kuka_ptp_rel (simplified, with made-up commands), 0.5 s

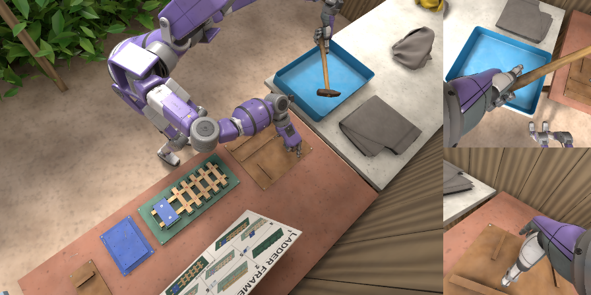R joints 125 19 -92 85 48 -84 95, 664 -31 844, 11 7 -99, 91 -41 7, 72, tips 15 -12 123, 15 105 124, 6 44 75, -10 40 66. L joints 152 59 -102 63 114 -99 41, 535 363 996, -44 -56 -70, -72 -25 65, 0, tips 64 -97 79, 22 -38 63, 6 -41 52, -12 -41 47. Torso joints 275. Base. Camera 589 -599 1770, -15 40 -90, 86 50 8

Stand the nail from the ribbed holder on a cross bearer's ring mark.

R: PTP_REL {A1 -1.51, A2 -0.24, A3 -0.38, A4 0.10, A5 -1.45, A6 -2.18, A7 4.12}
R: GRIP(72.1)
L: PTP_REL {A1 0.02, A2 0.03, A3 0.00, A4 0.05, A5 0.00, A6 0.00, A7 0.02}
